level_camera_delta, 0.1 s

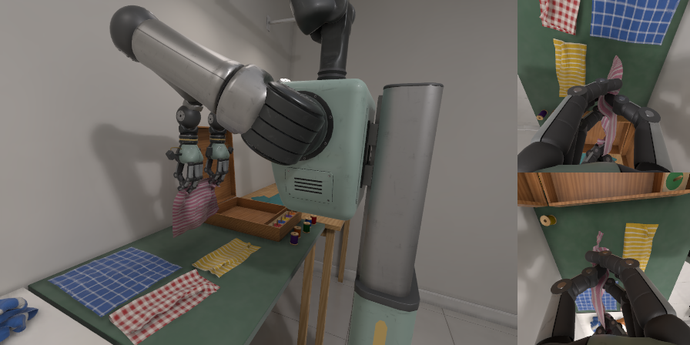R -156 200 966, 0 100 0, 90 0 -44, 0, tips 0 -5 139, 23 -16 138, 0 8 149, -23 -11 141. L -225 200 822, 0 100 0, -89 0 45, 0, tips 0 10 140, 23 15 138, 0 -4 148, -23 12 141. Base. Camera 437, 1 16 99, 100 -5 0

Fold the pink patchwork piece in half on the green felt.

R476507513500501500500t500518488i500500500m500475487r500495497 L476507514500499500500t500482490i500500500m500522489r500505497
